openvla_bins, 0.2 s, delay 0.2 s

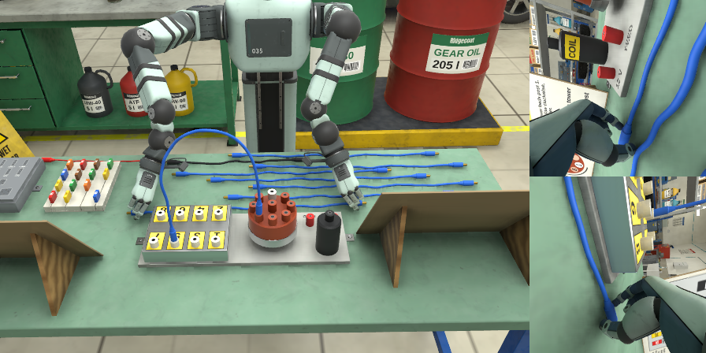R -337 93 1247, -47 70 53, 4 62 -79, 14, tips 12 21 104, 13 58 105, 5 37 62, -8 34 55. L 242 69 1255, 51 65 56, -4 -63 78, 14, tips 12 -21 105, 13 -58 105, 5 -36 62, -9 -34 55. Base. Camera 856, -2 -78 -63

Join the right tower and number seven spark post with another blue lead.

128 128 128 128 128 128 18 128 129 128 128 126 128 128 128 128 128 128 128 128 128 128 128 128 128 15 127 127 128 128 129 128 128 128 128 128 128 128 128 128 128
